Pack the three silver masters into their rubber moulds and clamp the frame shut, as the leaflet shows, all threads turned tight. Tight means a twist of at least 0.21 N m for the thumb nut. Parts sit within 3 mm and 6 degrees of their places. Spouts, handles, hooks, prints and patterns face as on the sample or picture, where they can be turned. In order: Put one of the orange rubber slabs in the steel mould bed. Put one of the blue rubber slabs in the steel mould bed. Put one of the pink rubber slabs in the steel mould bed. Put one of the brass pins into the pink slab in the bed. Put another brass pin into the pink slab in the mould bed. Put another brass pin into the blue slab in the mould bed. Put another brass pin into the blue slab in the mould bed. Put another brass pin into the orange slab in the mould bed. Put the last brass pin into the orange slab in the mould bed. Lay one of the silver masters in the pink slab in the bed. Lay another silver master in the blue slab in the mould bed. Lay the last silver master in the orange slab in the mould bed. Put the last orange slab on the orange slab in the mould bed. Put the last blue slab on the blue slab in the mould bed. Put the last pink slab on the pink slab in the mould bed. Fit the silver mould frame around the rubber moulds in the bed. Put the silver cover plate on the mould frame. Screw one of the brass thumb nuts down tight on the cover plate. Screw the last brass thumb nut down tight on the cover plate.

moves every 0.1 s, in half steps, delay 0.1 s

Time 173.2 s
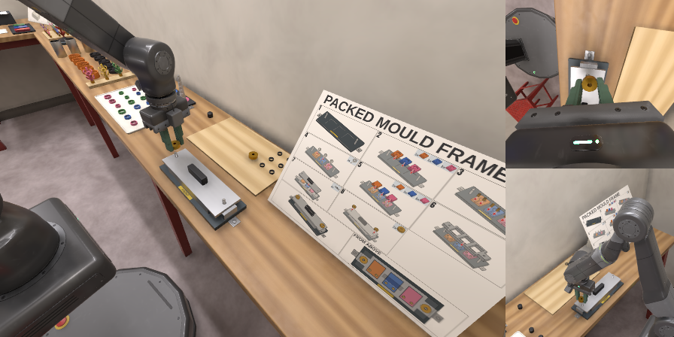C543 R447600377500600500557500582027e409466339

R498510496
R498504498
hold
hold
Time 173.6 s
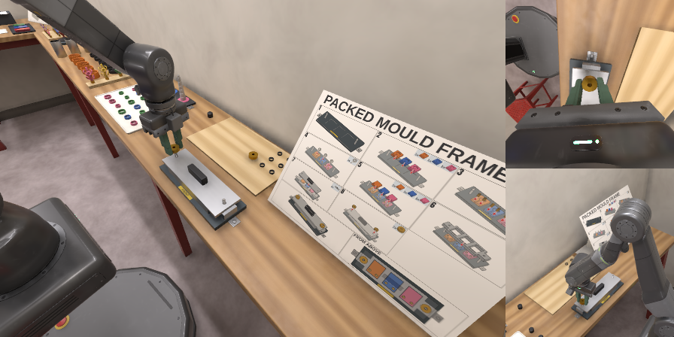C543 R447602376500600500556500583027e409467341

R500498500
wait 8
R500506498
R500514498
R500518498
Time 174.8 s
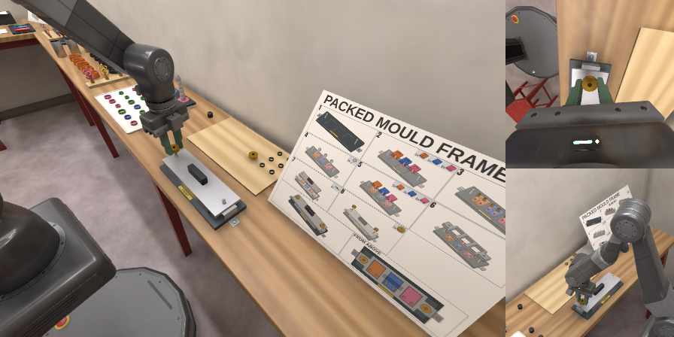C543 R447603376500600500556500583027e409467341

R500516498
hold
R498502498
hold
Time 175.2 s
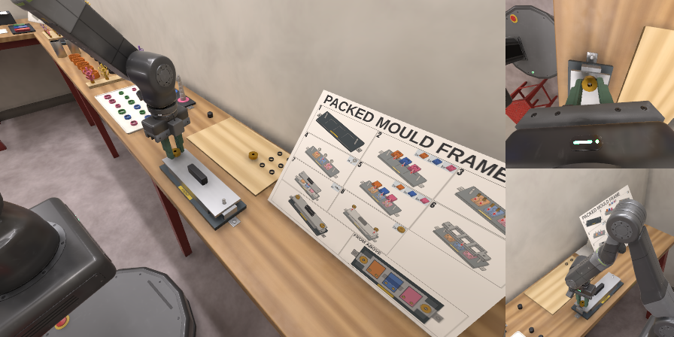C543 R447606376500600500556500583027e411468344

hold
R498500498500544500500
R498500498500588500500
R498500498500604500500
R498500498500604500500
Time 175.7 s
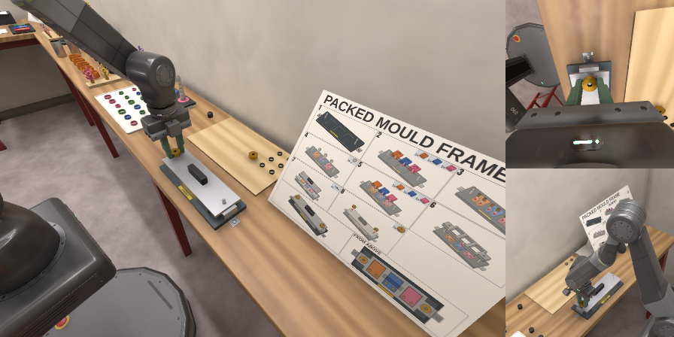C543 R447606376500600500579500561027e411468344

R498500498500604500500
R498500498500606500500
R498500498500606500500
R498500498500604500500
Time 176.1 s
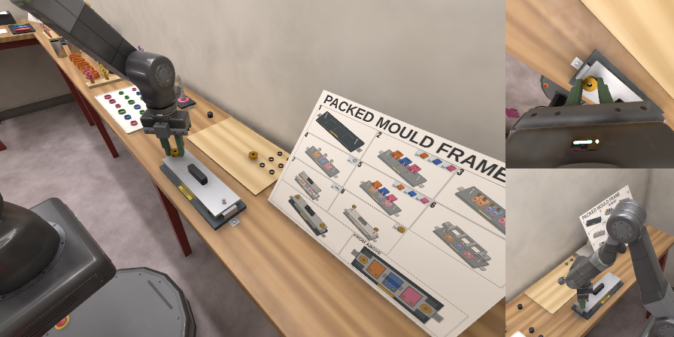C543 R447606376500600500599500486027e411468344

R498500498500604500500
R498500498500606500500
R498500498500606500500
R498500498500604500500
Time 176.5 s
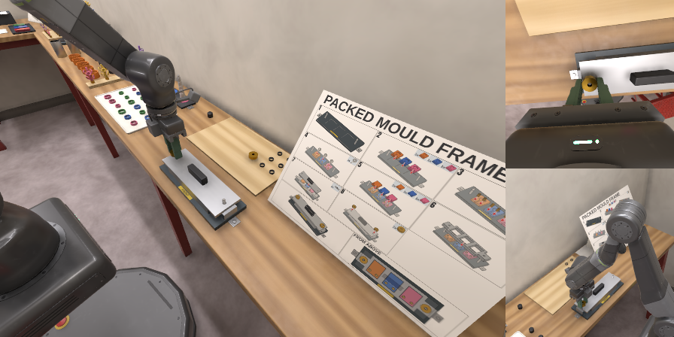C543 R446606376500600500560500420027e411468344

R500500498500604500500
R500500498500606500500
R500500498500606500500
R500500498500604500500
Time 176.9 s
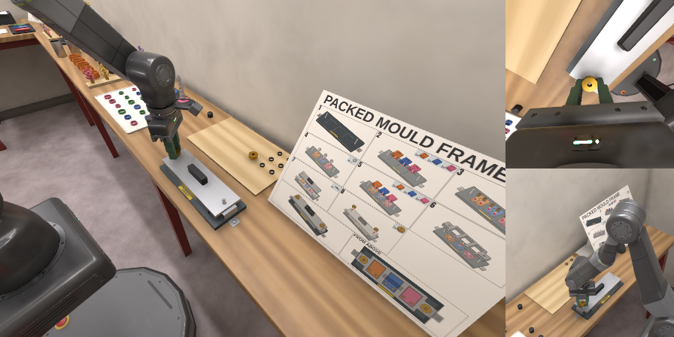C543 R446606376500600500485500401027e411468344

R500500498500604500500
R500500498500606500500
R500500498500606500500
R500500498500606500500
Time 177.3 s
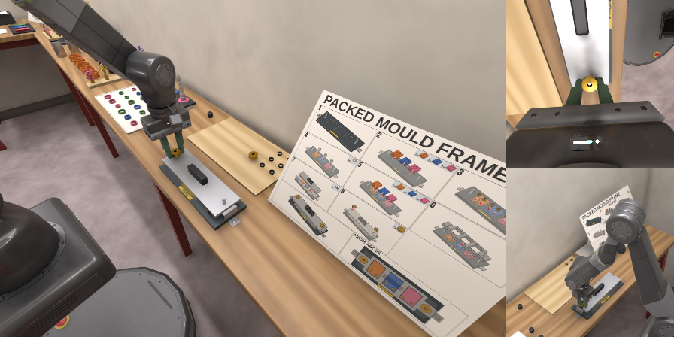C543 R446606376500600500419500441027e411468344

R500500498500604500500
R500500498500598500500
R500500498500562500500
hold
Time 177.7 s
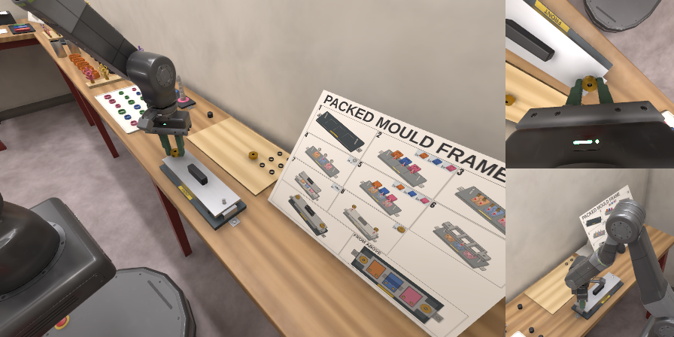C543 R447606376500600500401500515027e411469344

hold
hold
R498500498500500500510
R498500498500500500509
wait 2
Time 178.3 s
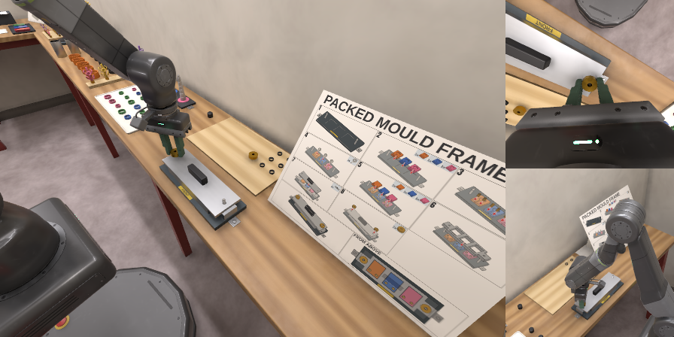C543 R447606376500600500403500524027e411469344

hold
hold
R500498498500476500500
R500498498500430500500
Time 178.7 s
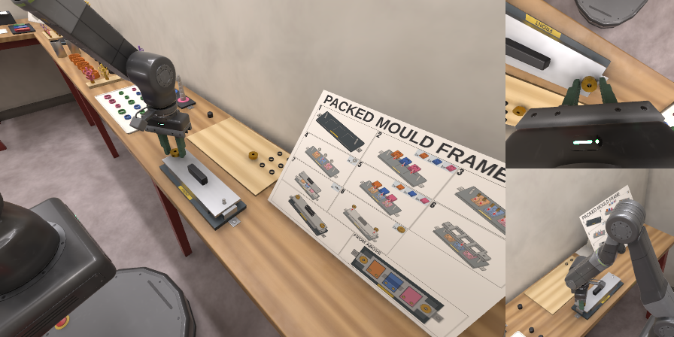C543 R446606376500600500402500522036e411469344

R500498498502400500500
R500498498502390500500
R500498498500390498500
R500500498500390498500
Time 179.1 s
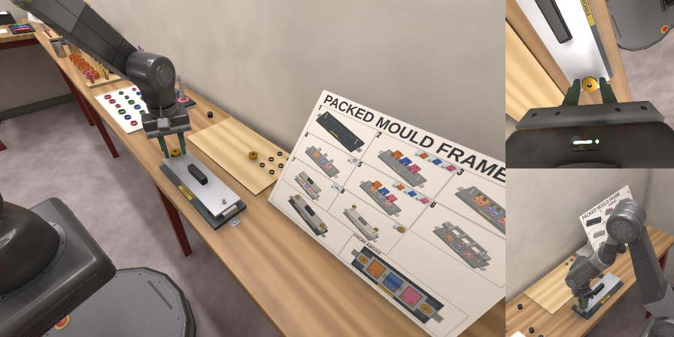C543 R447606376500600500413500451036e411468344

R498500500500388500500
R500500498500388500500
R500498498500390500500
R500498498500390500500
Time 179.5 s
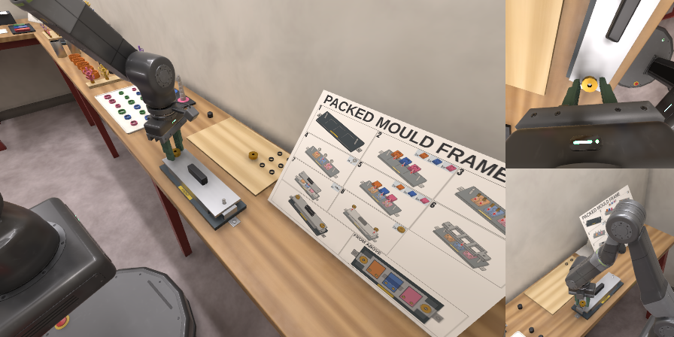C543 R447606376500600500479500402036e411468344

R500498500500390500500
R500500500500390500500
R498500498500388500500
R498500498500388500500
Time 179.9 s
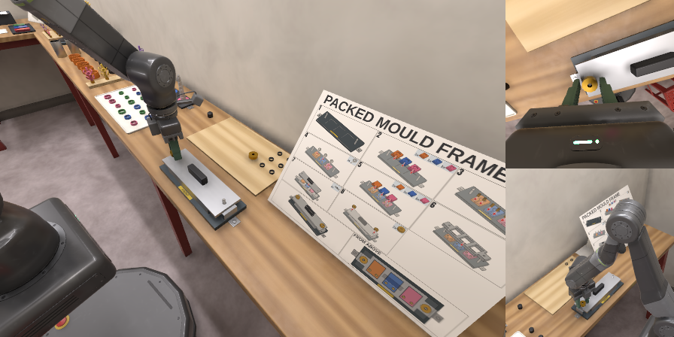C543 R447606376500600500558500418036e411468344

R500498498500390500500
R500498498500390498500
R500498498500388498500
R498500498500388500500
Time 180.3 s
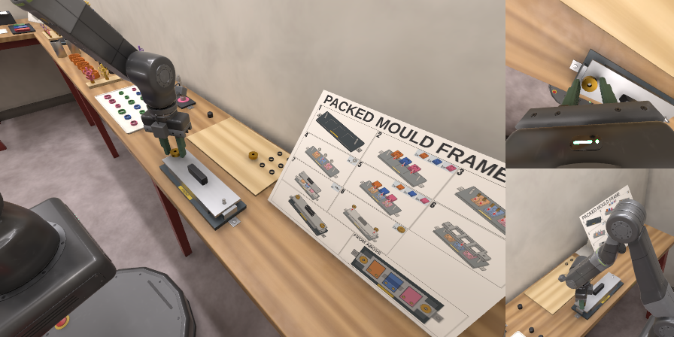C543 R447606376500600500599500489036e411468344

R500500500500390500500
R500498500500390500500
R500498498500390500500
R500500498500390500500
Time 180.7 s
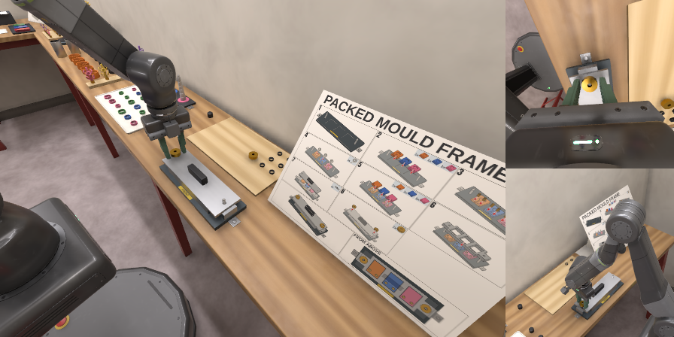C543 R447606376500600500575500566036e411468344

R498500498500388500500
R498498498500388500500
R500498498502390500500
R500500500502390500500
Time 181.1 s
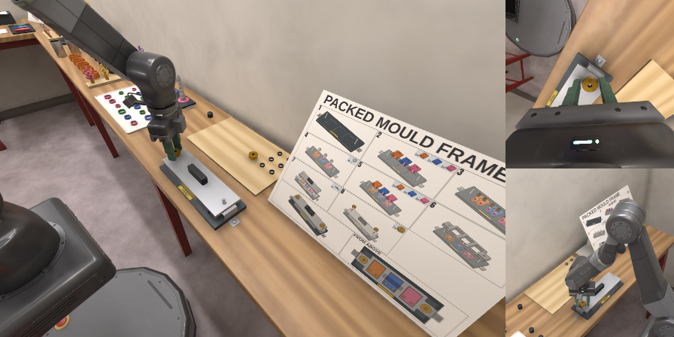C543 R446606376500600500501500600036e411468344

R500500500500414498464
R500498498500458498500
hold
hold
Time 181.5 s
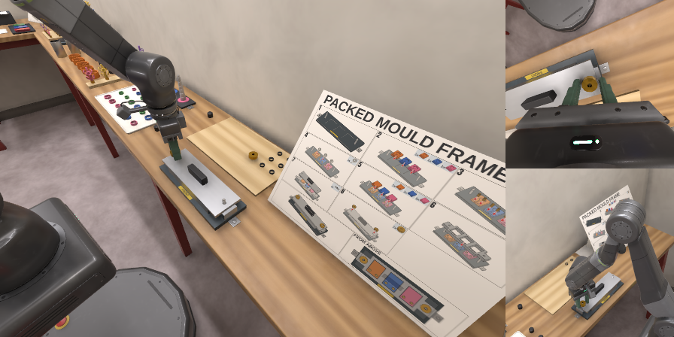C543 R447606376500600500453500588036e411468344

hold
hold
R498500498500524500500
R498500498500570500500
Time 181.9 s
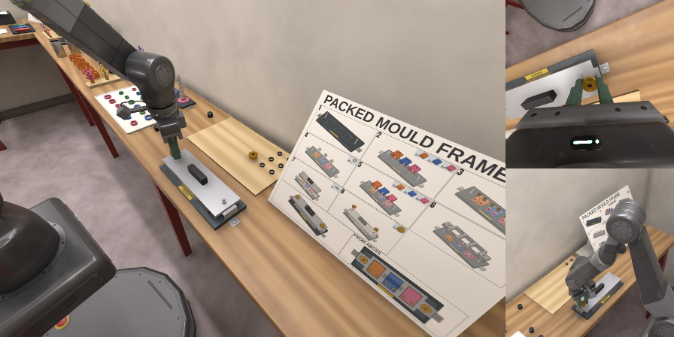C543 R447606376500600500455500589027e411468344

R500500498500600502500
R500500498500610502500
R500500498500612500500
R500500498500610500500
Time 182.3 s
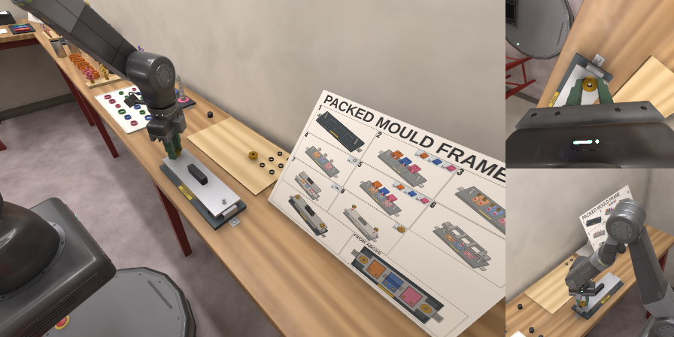C543 R447606376500600500527500596027e411468344

R500500498500610500500
R500500498500612500500
R500500498500612500500
R500500498500610500500
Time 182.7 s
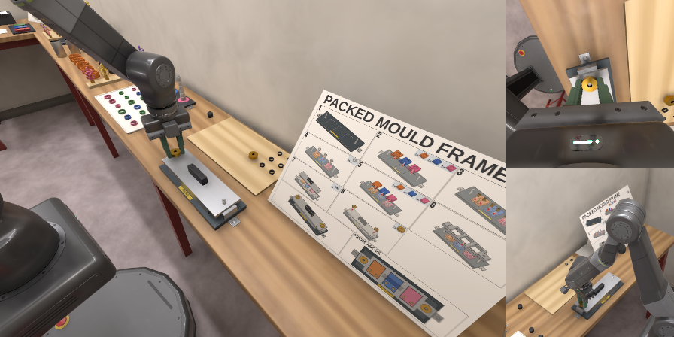C543 R447606376500600500590500545027e411468344

R500500498500610500500
R500500498500612500500
R500500498500612500500
R500500498500610500500
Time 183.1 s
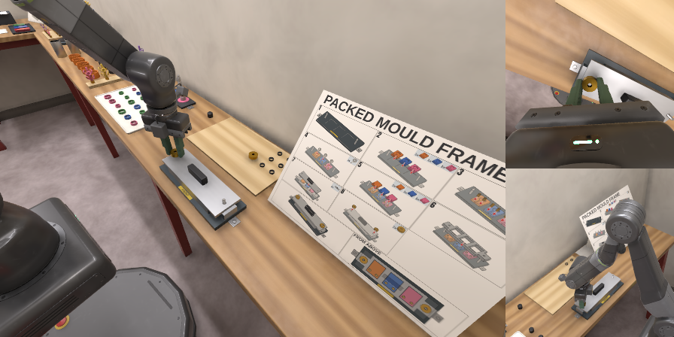C543 R447606376500600500593500463027e411468344

R500500498500610500500
R500500498500612500500
R500500498500612500500
R500500498500610500500
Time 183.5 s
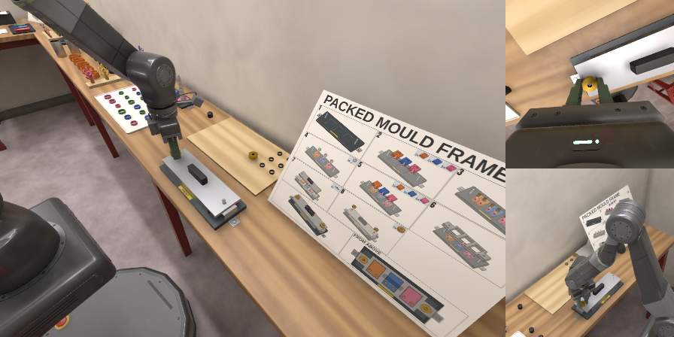C543 R447606376500600500535500406027e411469344

R500500498500610500500
R500500498500612500500
R500500498500612500500
R500500498500610500500
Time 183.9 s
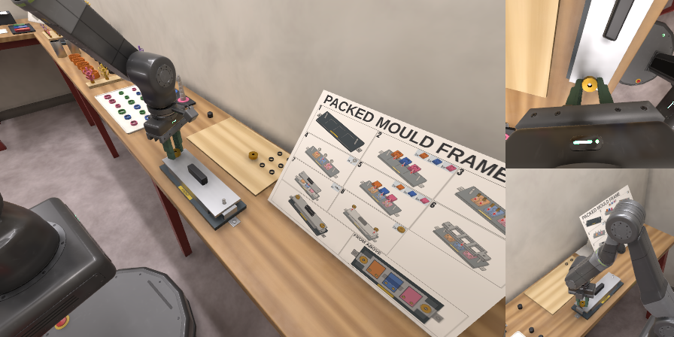C543 R447606376500600500454500411027e411469344

R500500498500610500500
R500500498500612500500
R500500498500612500500
R500500498500610500500
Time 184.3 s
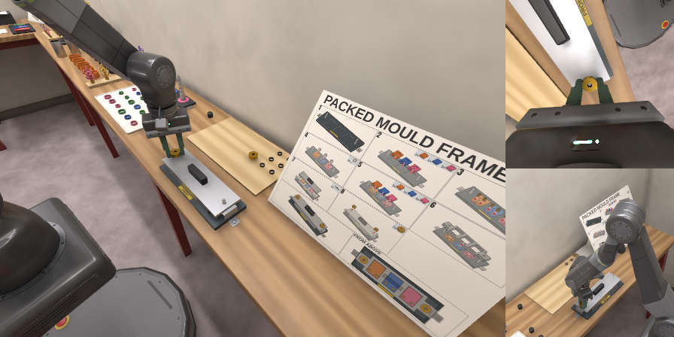C543 R447606376500600500403500475027e411469344

R500500498500586500500
R500500498500542500500
hold
hold
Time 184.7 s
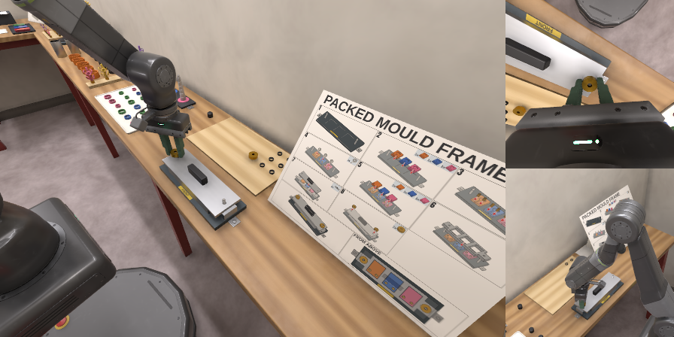C543 R447606376500600500403500524027e411469344

R500500498500500500510
R500500498500500500509
hold
hold
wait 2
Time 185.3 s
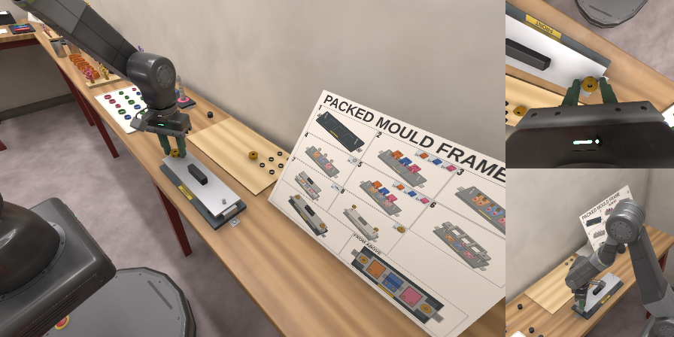C543 R447607376500600500403500524037e411469344

R498498500500492500500
R498498500500454500500
R500498498500412500500
R500500498500392500500
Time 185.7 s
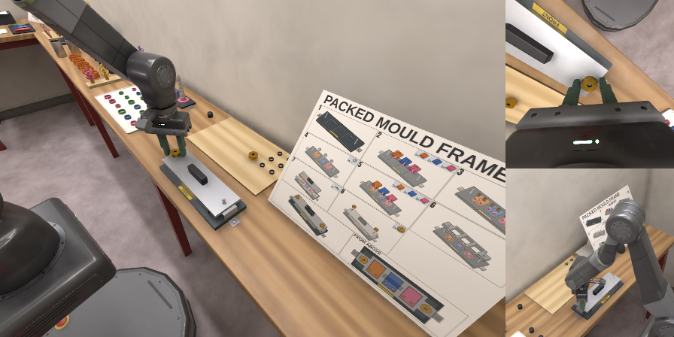C543 R446607376500600500400500500036e411469344

R500500498502390500500
R498500498502390500500
R498498498500388500500
R500498500500388498500
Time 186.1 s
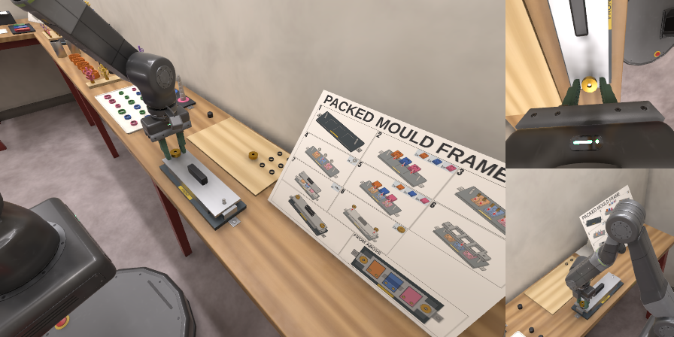C543 R446607376500600500432500426036e411469344

R500498500500390500500
R500500498500390500500
R500500498500390500500
R498498498500388500500
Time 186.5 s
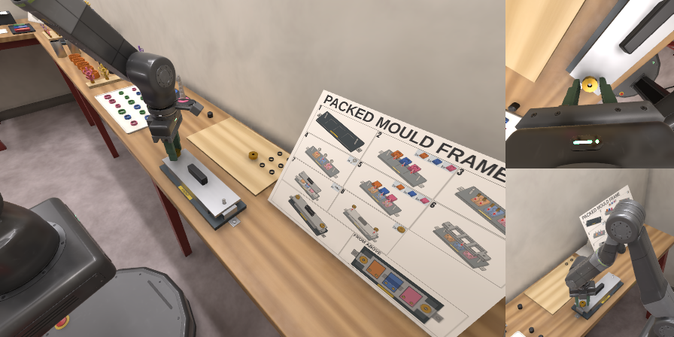C543 R447607376500600500510500400036e411469344

R498498498500388500500
R500500498500390500500
R500500498500390500500
R500498500500390500500
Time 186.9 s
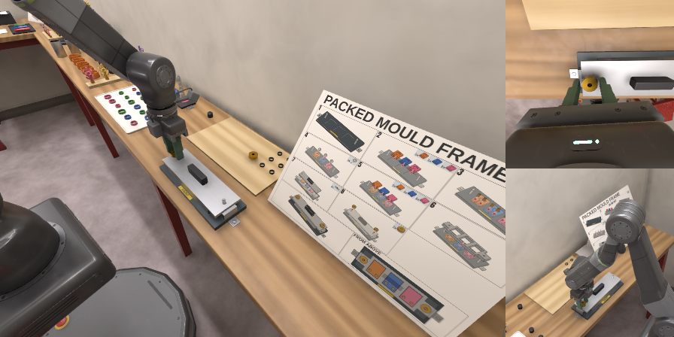C543 R446607376500600500580500441036e411469344

R500498500500390500500
R500500498500388498500
R500500498500388498500
R498498498500390500500
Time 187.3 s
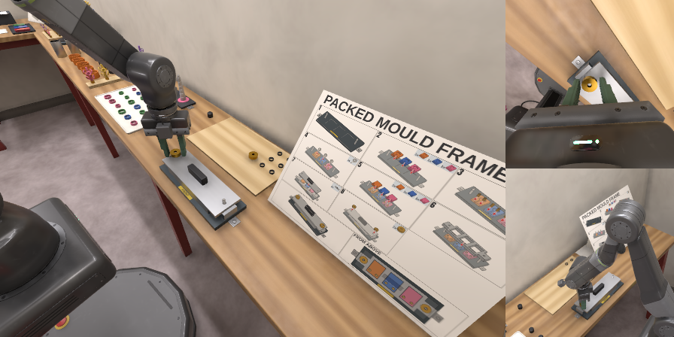C543 R447607376500600500598500520036e411469344

R498498498500390500500
R500498498500390500500
R500500498500388500500
R500500500500388500500
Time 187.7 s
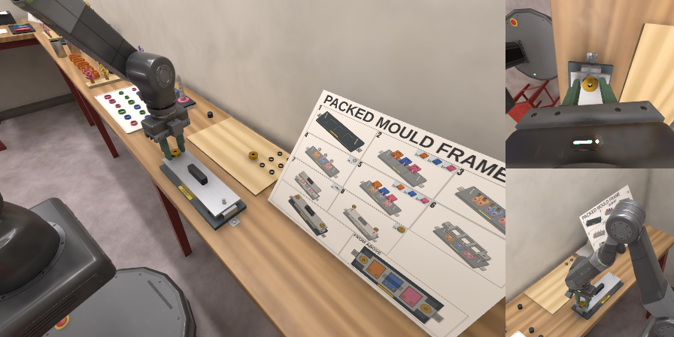C543 R447606376500600500551500586036e411469344

R500500500500390500500
R498498498500390500500
R498498498500396500500
R500498498500436500500
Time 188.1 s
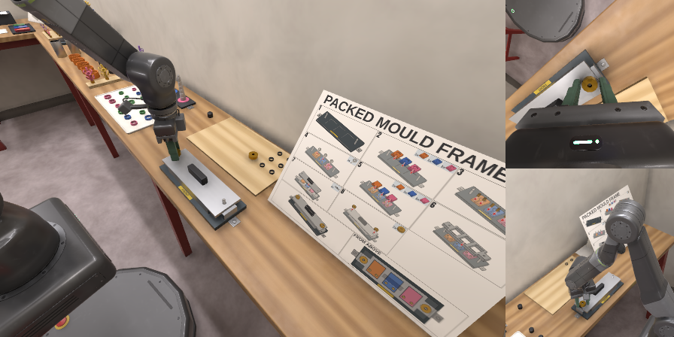C543 R446607376500600500470500596036e411469344

R500500498500478500500
hold
R500498498502500500464
R500498500
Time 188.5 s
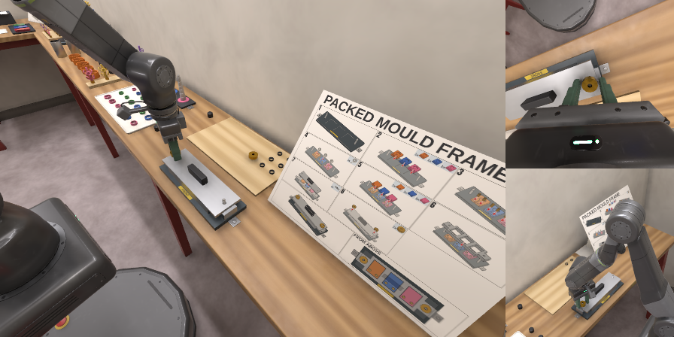C543 R446607376500600500453500588036e411469344

hold
hold
hold
hold
R498500498500508500500
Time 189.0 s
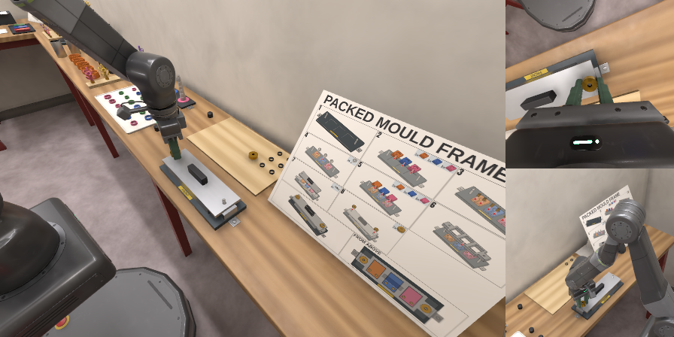C543 R447606376500600500453500588027e411469344

R498500498500546500500
R498500498500588500500
R500500498500608500500
R500500498500610500500
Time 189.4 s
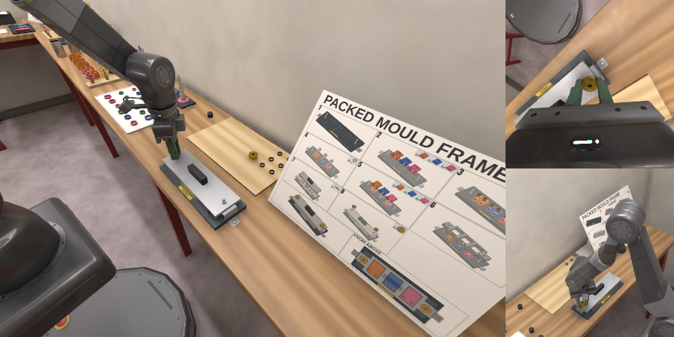C543 R447607376500600500496500600027e411468344

R498500498500610500500
R498500498500610502500
R498500498500612502500
R498500498500612500500
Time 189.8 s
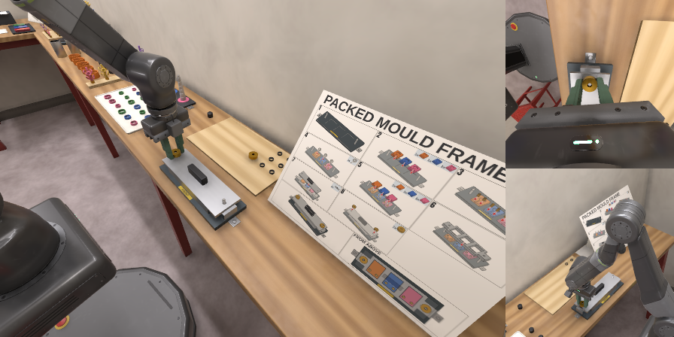C543 R447607376500600500571500570027e411469344

R498500498500610500500
R500500498500610500500
R500500498500612500500
R500500498500612500500
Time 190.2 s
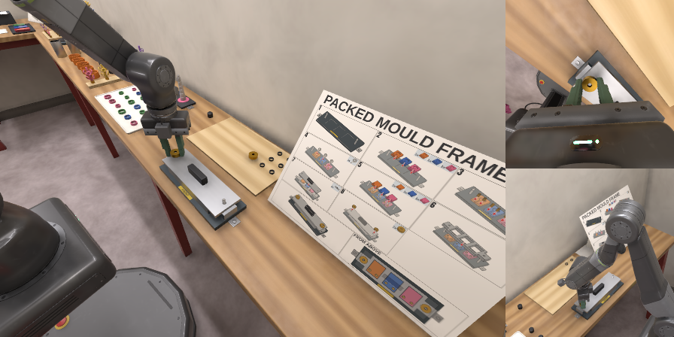C543 R447607376500600500600500494027e411469344

R500500498500612500500
R500500498500610500500
R500500498502610500500
R500500498502612500500
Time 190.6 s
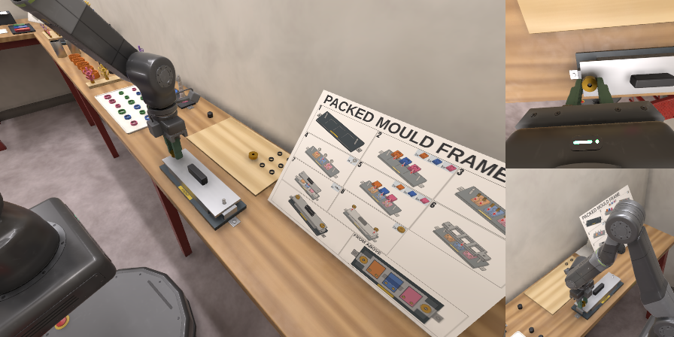C543 R447607376500600500563500422027e411469344

R500500498500612500500
R500500498500610500500
R500500498500610500500
R500500498500612500500
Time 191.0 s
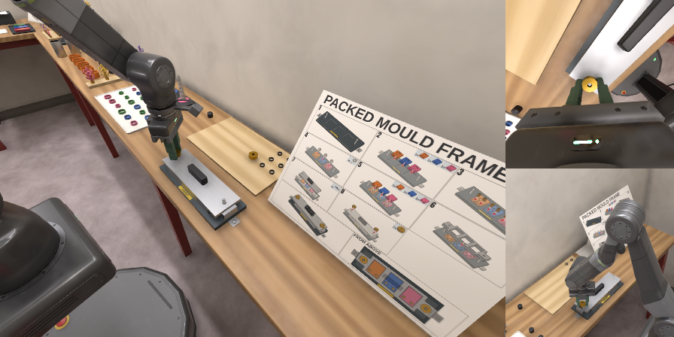C543 R447607376500600500484500401027e411469344

R500500498500612500500
R500500498500610500500
R500500498500610500500
R500500498500612500500
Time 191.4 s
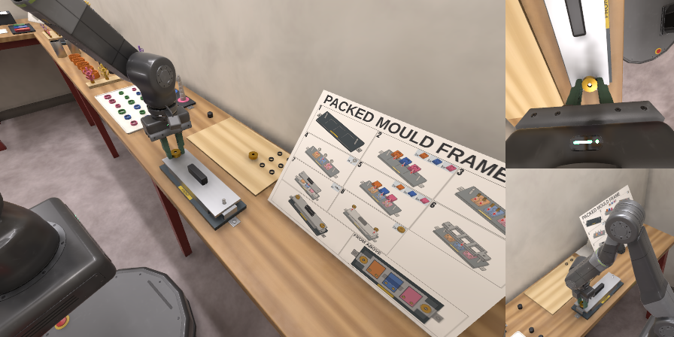C543 R447607376500600500416500446027e411469344

R500500498500612500500
R500500498500604500500
R500500498500564500500
R500500498500522500500
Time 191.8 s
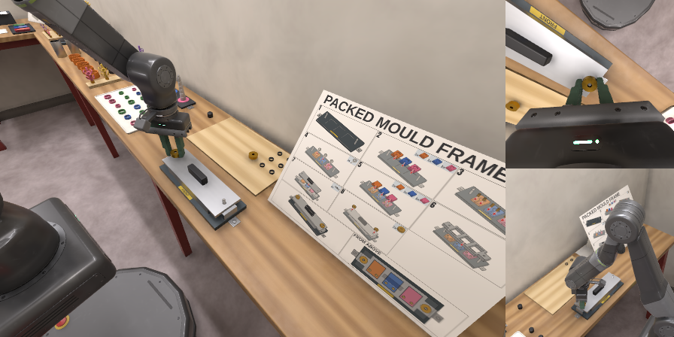C543 R447607376500600500402500520027e411469344

hold
hold
R500500498500500500510
R500500498500500500509
hold
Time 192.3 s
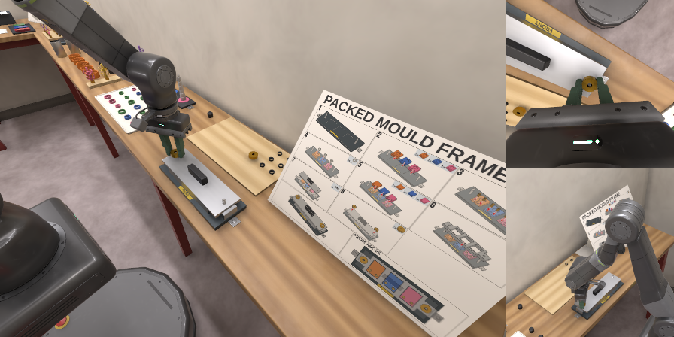C543 R447607376500600500403500524027e411469344

hold
R498498498500474500500
R498498498502430500500
R500498500502400500500
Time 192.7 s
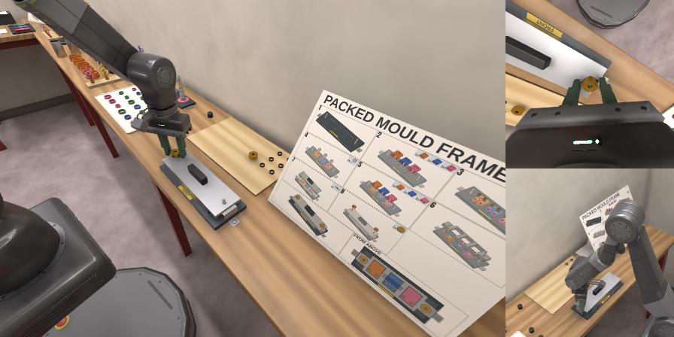C543 R447607376500600500401500517036e411469344

R500500500500392500500
R500500498500390498500
R498498498500388500500
R498498498500388500500
